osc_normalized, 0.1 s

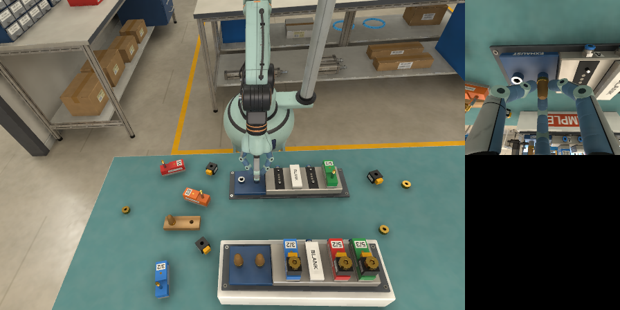R 343 -19 64, 31 -2 -95, 50 86 14, 23, tips 0 -19 146, 17 9 146, -17 10 146. Base. Camera 857 -22 758, -65 -8 -76, -3 100 -8

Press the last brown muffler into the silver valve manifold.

[0.000, 0.000, 0.000, 0.000, 0.000, 0.000, 0.55, 0.000, 0.000, 0.000, 0.000, 0.000, 0.000, 0.000, 0.000, 0.000, 0.000, 0.000, 0.000]
